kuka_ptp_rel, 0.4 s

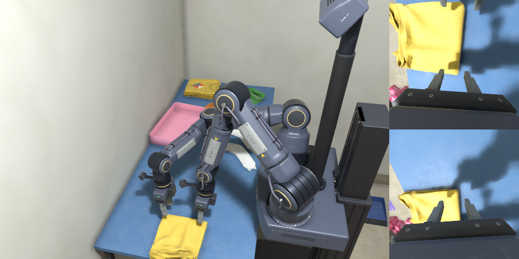R joints -2 100 72 57 -92 84 64, 524 126 72, -8 10 -99, -5 -99 -10, 50. L joints -40 58 -32 122 7 10 9, 378 133 71, 8 10 -99, -5 -99 -10, 49. Torso joints 572. Base. Camera 179 990 1159, 20 -77 -60, -97 -22 -3

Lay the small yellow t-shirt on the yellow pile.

R: PTP_REL {A1 0.24, A2 1.15, A3 -1.09, A4 -0.68, A5 -0.33, A6 -1.53, A7 -0.49}
L: PTP_REL {A1 1.65, A2 2.65, A3 1.29, A4 -0.86, A5 0.30, A6 -2.15, A7 0.09}
